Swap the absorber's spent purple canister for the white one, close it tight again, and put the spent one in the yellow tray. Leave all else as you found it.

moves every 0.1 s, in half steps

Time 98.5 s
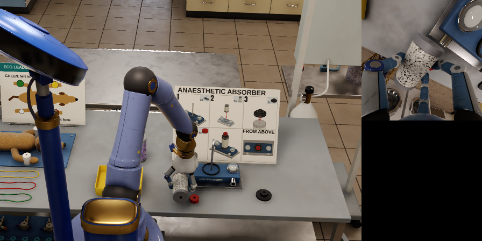C536 R511829605500600500600500504048t500455647i516519643m484519643e476703572

R474432508504502501500
R448452518508504500500
R429468525511504500500i486479489m513480490
R421474528514504500500
R419476526514504500500
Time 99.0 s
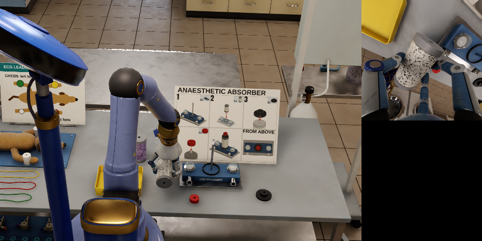C536 R494818611501599511600499500048t500454647i516519643m484519643e467696558

R415476528516504502500
R414476529516504502500
R416476526516504502500i487478489m512479490
R418476528516504502500
R419478529516504502500
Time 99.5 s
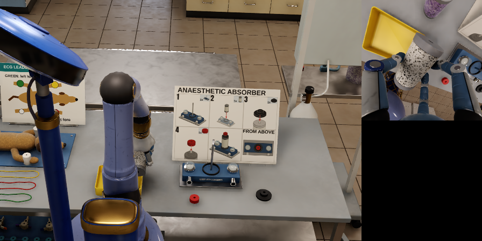C536 R471812619502597525600499496048t500454647i516519643m484519643e462693548

R423482533518504502500
R429490542524504499500
R439496546527504499500i488478490
R447498546527504499500
R454500542527504499500
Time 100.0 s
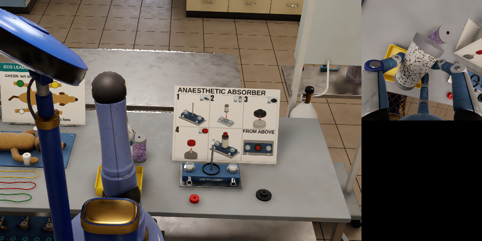C536 R454810632505589546600499491048t500454647i516519643m484518643e456694549

R456502541525504500500i489477490m511479491
R456502541524504499500
R457500545525504497500
R450498552530506496500
R446500559535506496500
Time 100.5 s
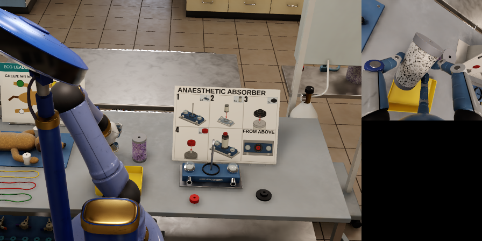C536 R440811645509575565599500486048t500454647i516519643m483518643e427702550

R444502560537506495500e352596486
R450506558537506495500e370608488
R463514551537506495500i490477490m510478491e386620489
R473520546537504492500e401630491
R481522544537504492500e415636491
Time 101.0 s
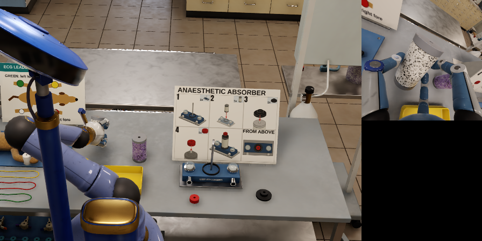C536 R429814660516549586598500481048t500454647i516519643m483518643e393732548

R484524544537504492500e429644491
R484524544537504492500e442662487
R483526545537504492500
R484530541534504492500i491477491m509478492
R487538532528502495500
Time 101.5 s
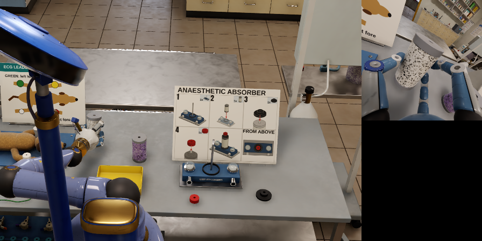C536 R424821673522519596597500478048t500454647i516519643m483518643e380775544

R494546520518500496500e509626486
R501546507e510570496
R506530500e506528503
R503510500t500535489i492476491e503508506
Re501502504
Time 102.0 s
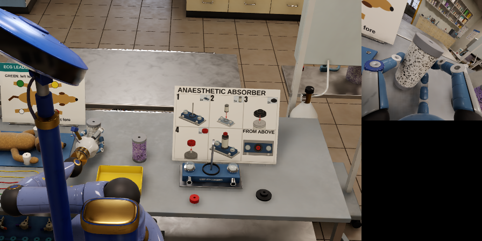C536 R423829674522513597597500478048t500454647i516518643m483518643e381794543

R503498500
R503498500
R501502499
R500508500
R500510500i493475492m508478492
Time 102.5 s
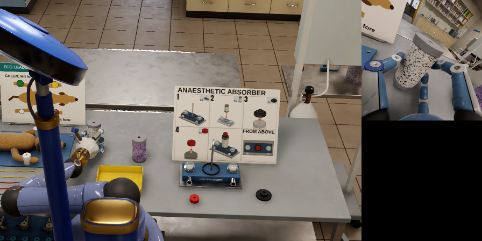C536 R423831674522513597597500478048t500454647i516518643m483518643e382795543

R500510500
R500508500
R500508500e501504501
R501510499e501502504
R501510499e500500503
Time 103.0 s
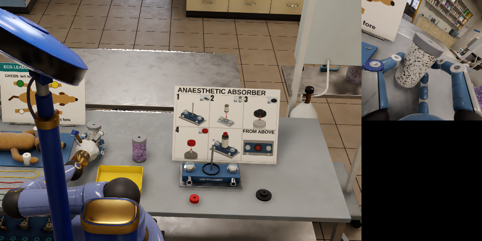C536 R423833674522513597598500478048t500454647i517518643m483518643e382797543

R501512499i493475491m506478492e501504504
R501498501e500500500
Re500498500
hold
hold
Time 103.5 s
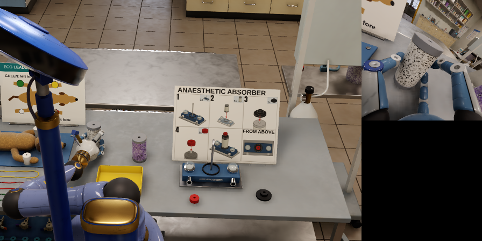C536 R423833674522513597597500478048t500453647i517517643m483517643e382797543

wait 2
Rt500521496i493490496m506491497
Rt500502500i500499500m500499500
Rt500499500i501500500m499500500
Rt500498500i502500500m498500500
Rt500499500i503500500m498500500
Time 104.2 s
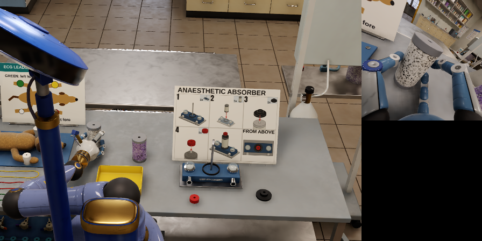C536 R423833674522513597597500478052t500450647i518519643m482519643e382797543

Rt500498500i503500500m497501500
Rt500493500i515505502m486505502
Rt500492500i523509503m479506503
Rt500496500i522506503
Rt500501499i512502501m488502501
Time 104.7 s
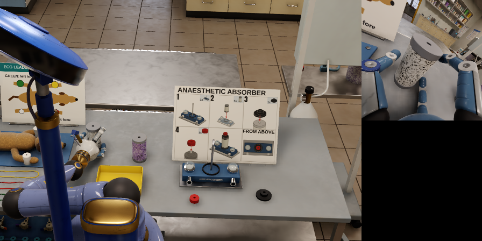C536 R423833674522513597597500478083t500443647i540526646m463524646e382797543

Rt500504500
Rt500505500i500499500m497500500
Rt500505500
Rt500505500
Rt500504500
hold
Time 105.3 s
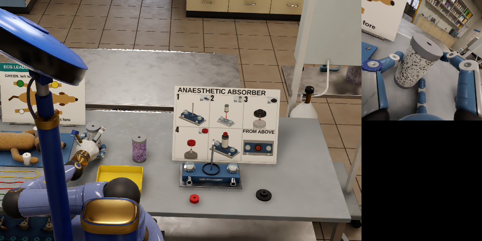C536 R423833674522513597597500478081t500450647i541525646m459524646e382797543

hold
Rt500502500
R501502499t500503500
hold
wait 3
R500496500t500497500i505502500m494502500
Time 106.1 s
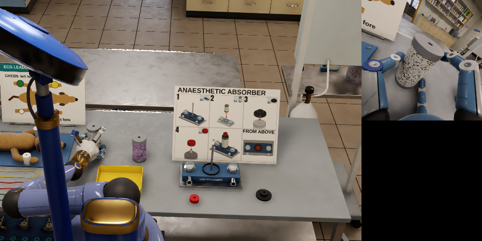C536 R423833674522513597597500478080t500452647i541525646m459524646e382797543

R499494501t500489500i510505500m487506500
R497490500t500481499i514507500m484508500
R499488499t500486500m487507500
R499486496t500493500m490506499
R499482496m493504499
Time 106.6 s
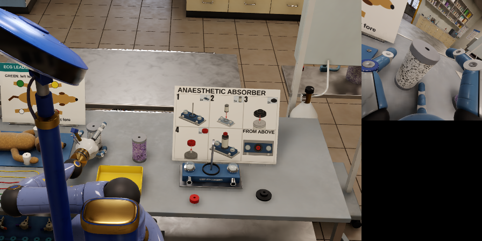C536 R423830674522513597597500478113t500435647i555531646m443533647e381794542

R499466493t500501500m499501500
R499448490m502499500
R497426491
R499408493
R499404496e499418490
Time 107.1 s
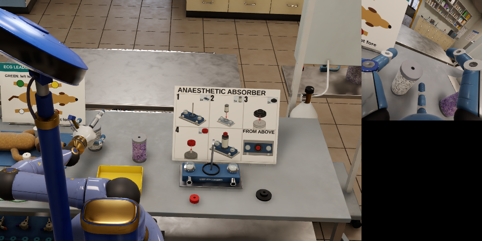C536 R422811671522513597597500478112t500436647i555532646m444532646e379776542

R499410499e504428493
R500428500e506440494
R503450500e504458493
R501472501m501500500e503480497
Re501496501
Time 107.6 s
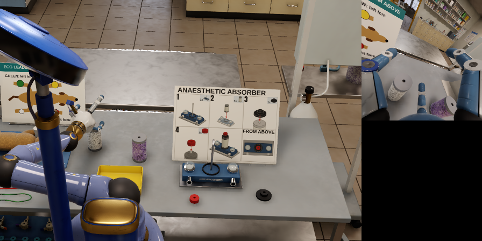C536 R422797671522513597597500478112t500436647i555532646m444532646e380761540

R500500500
hold
R500498500t500502500i497498500m503498500
R500486500490500496500t500503500i495497501m505497501
R500476503479498490500t500513501i483490501m517490501
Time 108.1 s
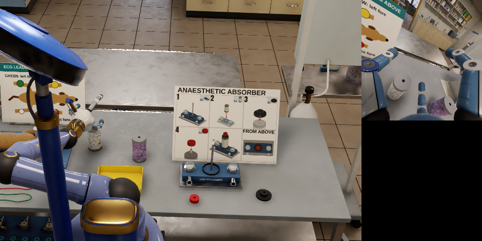C536 R422795671522518596597496478106t500438647i552530647m447531647e381758540

R499474504465494479500t500501500i498499500m502499500
R497478506452488466500t500508500i488494499m512493499
R500484506447478454500t500496499i507504499m493504499
R500490506444468446500
R499494507440458442500
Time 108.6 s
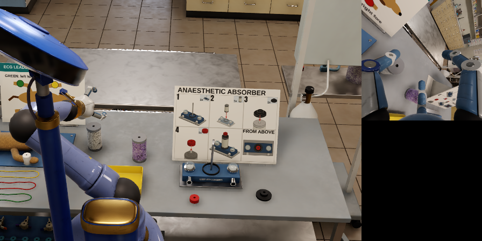C536 R421793672519553583587452510100t500441646i549528647m450529647e397726547

R499496507440450442500t500498500m496502500
R501496507442444444500
R499498507444438449500
R497500508445432456500
R497506508445428461500
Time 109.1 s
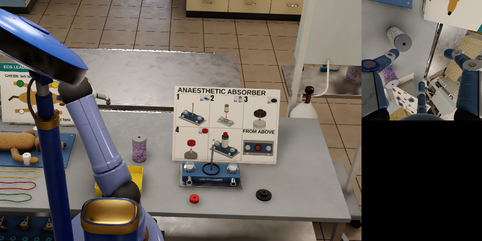C536 R421793674514582556530443576104t500440647i552530646m448530647e430707566

R499514507445424467500
R496522507446420474500
R497528508449418480500
R497530508452416486500
R497530506455412491500
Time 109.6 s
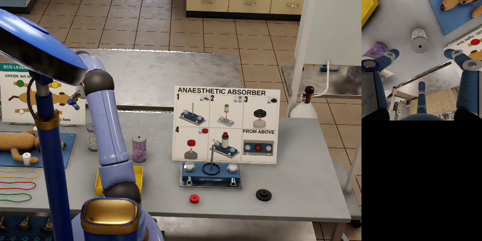C536 R420798675505598520451485586104t500440647i552530646m448530647e443715586

R497532506459408495500
R497532506470404498500
R497530503479404501500
R499526499487402501500
R500524500496402501500
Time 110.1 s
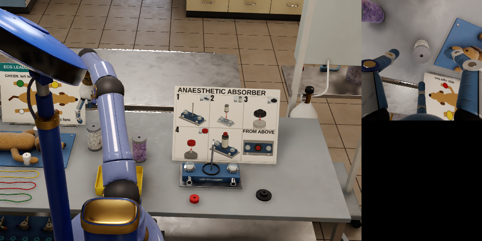C536 R420805675500600500401500512104t500440647i552530646m448530647e449729600

R500520500500400500500
R499518499500402500500
R499516499500402500500
R500514500500402500500
R500512500500406500500
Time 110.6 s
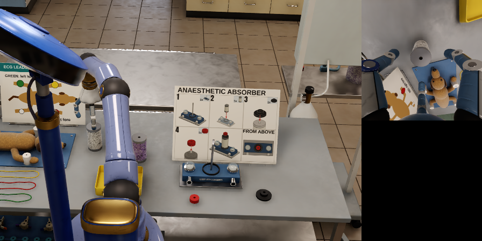C536 R420810675500600500433500426104t500440647i552530646m448530647e453732603

R500510500500414500500
R500506500501434501500
R500504500501456501500
R500502500500478500500
R500500500500492500500
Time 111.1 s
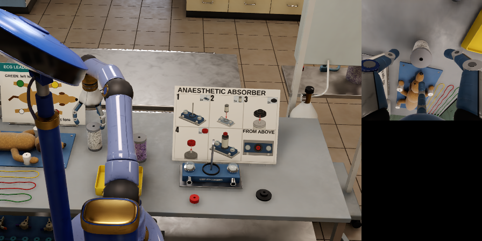C536 R420811675500600500473500404104t500440647i552530646m448530647e455733604

hold
hold
R501530501t500505500i497498500m503499500
R501558501t500511500i492496500m507496500e493516510
R501566501t500514500i489494500m511494500
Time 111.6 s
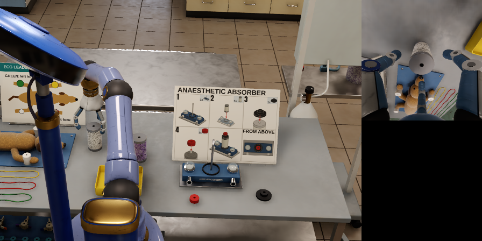C536 R420819676500600500473500404093t500447647i547527646m452528647e455735605

R500556500t500509500i489494500m510494500
R501532499i489494500m510494500
Rt500503500i490494500m510494500
Rt500508500i490494500m510494500
Rt500512500i490494500m510494500
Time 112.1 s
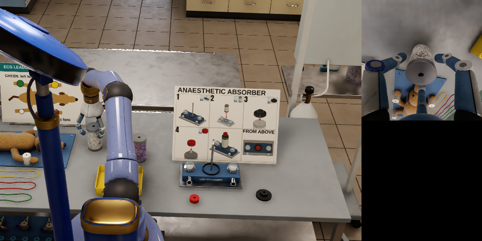C536 R420825676500600500473500404063t500458647i532519646m466519647e455737606

Rt500512500i491495500m510494500
Rt500511500i496498500m504497500
Rt500502500i501500500m500500499
Rt500508497i489493496m511494496
Rt500516494i478487491m522487491
R500500500t500522491i471483485m529483486
Ri472484486m527484487
hold
Rm527485487
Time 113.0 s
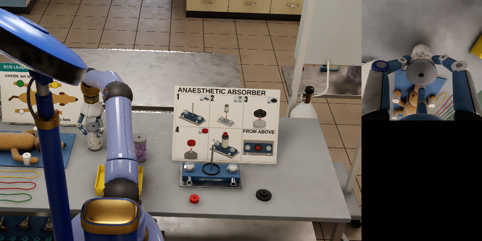C536 R420825676500600500473500404049t500467646i528516646m472516646e455738607

hold
R500496500
R500484500
R501466499
R516438493500504500500
R531414489500510500500
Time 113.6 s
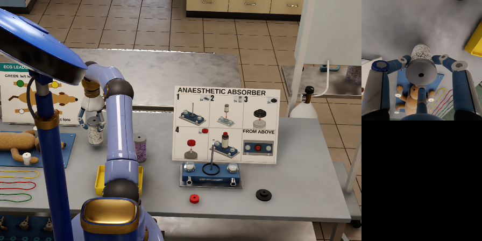C536 R422816675500600500471500404049t500467646i528516646m472516646e456734604

R550408482500514500500
R567416476499518499500
R577424472499520499500
R584430471500520500500
R588436469499520501500
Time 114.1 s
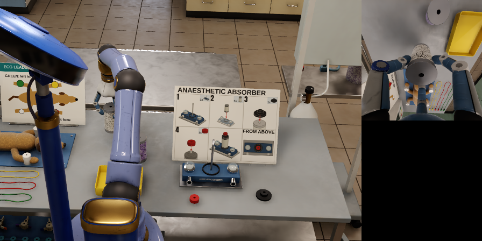C536 R442794668500600501454501411049t500467646i528516646m472516646e466717593

R592440468497520500500
R592446468499520499500
R594450467499520499500
R595452465499520499500
R595454465497520500500
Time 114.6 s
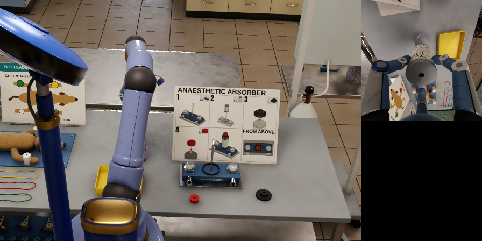C536 R468781658500600501438501422049t500467646i528516646m472516646e475707579

R598458465497520500500i472485486
R599460467500520500500
R598464465500520500500
R599466464499518499500
R599470464499518499500
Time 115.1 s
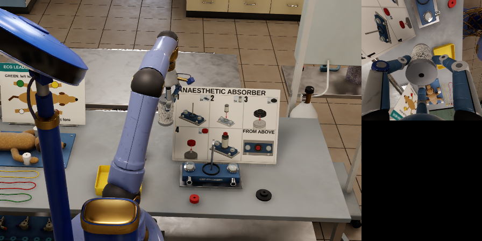C536 R495771649500600501424500435049t500467646i527516646m472516646e481702569

R599474464499520499500
R601476465499520499500
R601482465500520500500
R602490464500520500500
R602498464499520499500
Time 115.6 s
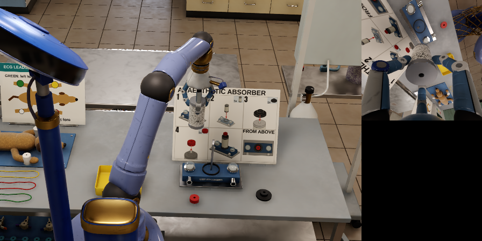C536 R523766638499600500413500451049t500467646i527516646m472516646e488702565

R591516467499518499500
R577534472499518499500
R547544482500516497500
R517544494501512499500
R501526499
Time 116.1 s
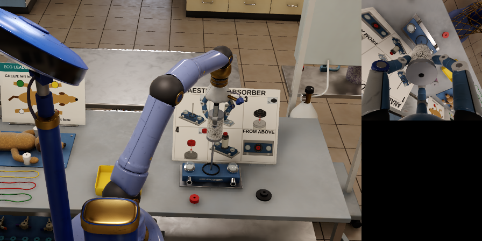C536 R537776633500600500407500464049t500467646i527516646m472516646e494705565

hold
hold
hold
hold
hold
R500502500
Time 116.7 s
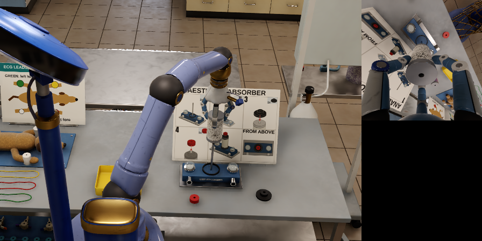C536 R537777633500600500407500463049t500467646i527516646m472516646e494705565

R499506501
R499508501
R500508500
R500508500
R500508500
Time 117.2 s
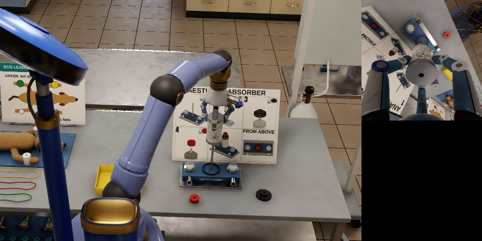C536 R537780634500600500407500463049t500467646i527516646m472516646e495705565

R500510500
R500510500i471486486m528486487
R500508500
R499508499
R499508499
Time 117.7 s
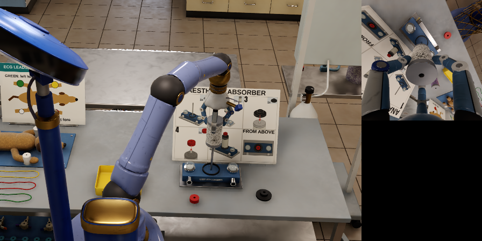C536 R537783634500600500407500463049t500467646i527517646m472517646e495705566

R500508500
R500510500
R500510500
R501506499
hold
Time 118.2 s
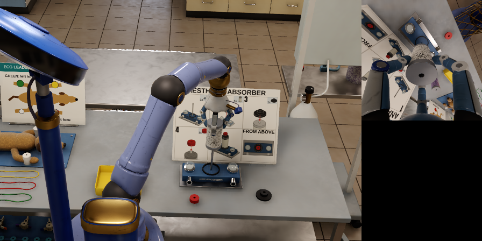C536 R537785634500600500407500463049t500467646i527517646m472517646e495706566

hold
hold
R500524500
R500550500
R500562500
R497562500
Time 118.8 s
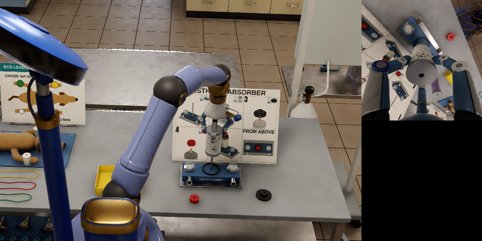C536 R537795634500600500407500463049t500467646i527517646m472517646e497707568

R499564499
R500564500
R500558500
R499548499
R499536499
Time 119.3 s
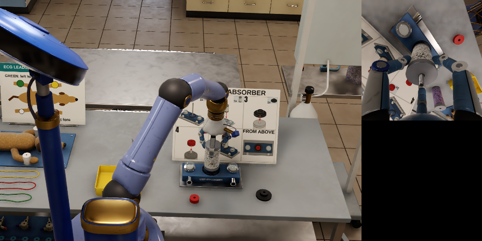C536 R537812634500600500407500463049t500467646i527517646m472517646e501712572

R500522500
R500510500
hold
hold
R500498500
hold
hold
hold
R500498500
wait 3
R500500500t500514496i479489491m521490492
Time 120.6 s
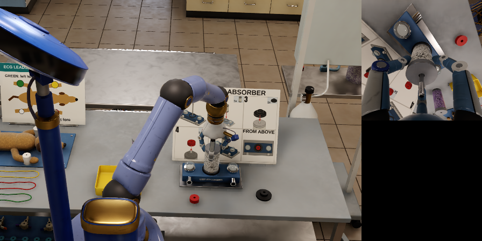C536 R537815634500600500407500463049t500467646i527517646m472517646e502713573

R500502500t500504499i493497498m506497498
R499504499t500499500i501500500m499500500
Rt500499500i501501500m499501500
Rt500499500i501501500m499501500
Rt500498500i502501500m499501500
Rt500494500i506504500m494503500
